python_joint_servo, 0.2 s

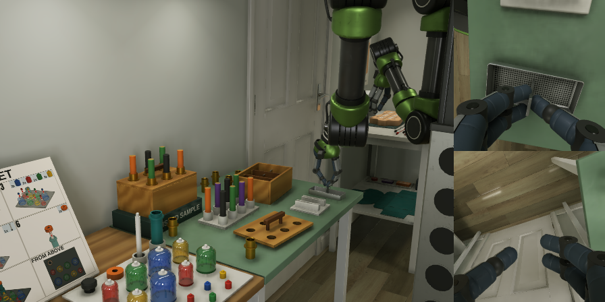R joints 31 -6 140 -32 -98 -126, 365 -450 285, 26 -8 -96, 9 99 -6, 25, tips 0 -22 145, 12 20 146, -12 21 147. L joints -58 18 73 -33 -80 -105, 389 -188 51, -9 -2 -100, 97 23 -9, 0, tips 0 8 145, 12 -6 146, -12 -7 147. Torso joints 721. Base. Camera -457 1144 554, 69 -68 -25, -70 -71 0
right.servo_j([0.546, -0.108, 2.447, -0.555, -1.707, -2.198])
right.gripper.move(0.025)
right.move_thumb(0.000, -0.022, 0.145)
right.move_index(0.012, 0.020, 0.146)
right.move_middle(-0.012, 0.021, 0.147)
left.servo_j([-1.017, 0.308, 1.266, -0.580, -1.390, -1.836])
left.gripper.move(0.000)
left.move_thumb(0.000, 0.008, 0.145)
left.move_index(0.012, -0.006, 0.146)
left.move_middle(-0.012, -0.007, 0.147)
torso.move(0.721)
base.move(0.000, 0.000, 0.000)

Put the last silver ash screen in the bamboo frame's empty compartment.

left.servo_j([-1.012, 0.300, 1.343, -0.573, -1.444, -1.877])
left.move_thumb(0.000, 0.000, 0.141)
left.move_index(0.012, 0.001, 0.143)
left.move_middle(-0.012, 0.000, 0.143)
